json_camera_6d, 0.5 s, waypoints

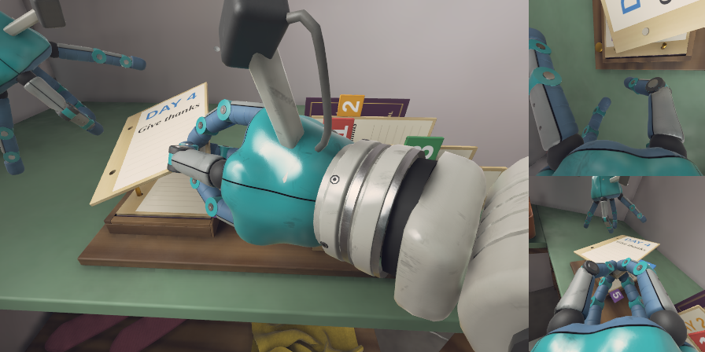R -54 -20 209, -74 -24 62, 65 -4 76, 1, tips 0 -7 122, 7 0 123, 0 7 123, -7 0 122. L -225 -72 327, 38 53 76, 62 46 -63, 31, tips 0 23 123, 96 0 108, 0 -22 123, -96 0 108. Base. Head 12 34. Camera 233, 0 -83 -55
{"right": {"position": [-0.054, -0.020, 0.209], "rotation": [0.160, -0.970, -0.182, 0.649, -0.035, 0.760], "gripper": 0.001, "thumb": [0.000, -0.007, 0.122], "index": [0.007, 0.000, 0.123], "middle": [0.000, 0.007, 0.123], "ring": [-0.007, 0.000, 0.122]}, "left": {"position": [-0.225, -0.072, 0.327], "rotation": [0.684, -0.712, 0.159, 0.623, 0.458, -0.633], "gripper": 0.031, "thumb": [0.000, 0.023, 0.123], "index": [0.096, 0.000, 0.108], "middle": [0.000, -0.022, 0.123], "ring": [-0.096, 0.000, 0.108]}, "base": [0.000, 0.000, 0.000], "head": [0.201, 0.586]}

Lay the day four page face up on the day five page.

{"right": {"position": [-0.073, -0.007, 0.262], "rotation": [0.380, -0.923, -0.062, 0.678, 0.232, 0.698], "gripper": 0.000, "thumb": [0.000, 0.011, 0.109], "index": [-0.019, 0.000, 0.102], "middle": [0.000, -0.021, 0.102], "ring": [0.017, 0.000, 0.103]}, "left": {"position": [-0.225, -0.072, 0.327], "rotation": [0.684, -0.712, 0.159, 0.624, 0.458, -0.634], "gripper": 0.032, "thumb": [0.000, 0.023, 0.123], "index": [0.097, 0.000, 0.108], "middle": [0.000, -0.022, 0.123], "ring": [-0.097, 0.000, 0.108]}, "base": [0.000, 0.000, 0.000], "head": [0.201, 0.585]}
